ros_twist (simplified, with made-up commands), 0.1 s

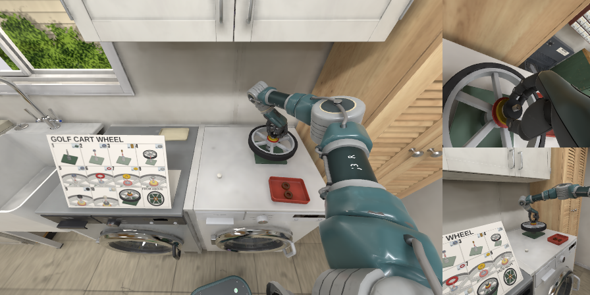R 598 -423 989, -2 -2 -100, -62 -79 3, 26, tips 12 26 124, 24 67 125, 6 67 124, -9 40 59, -21 40 53. Base. Camera 134 -26 1453, 68 -19 -71, -27 -96 0

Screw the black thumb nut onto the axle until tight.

twist: {linear: {x: 0.000, y: 0.000, z: 0.000}, angular: {x: 0.00, y: 0.00, z: 0.00}}
gripper: {position: 0.011}
thumb: {thumb_x: -0.009, thumb_y: -0.090, thumb_z: 0.041}
index: {index_x: 0.007, index_y: 0.048, index_z: 0.020}
middle: {middle_x: 0.002, middle_y: 0.033, middle_z: 0.022}
ring: {ring_x: 0.000, ring_y: 0.000, ring_z: 0.000}
little: {little_x: 0.000, little_y: 0.000, little_z: 0.000}
cmd_vel: {linear: {x: 0.000, y: 0.000}, angular: {z: 0.00}}
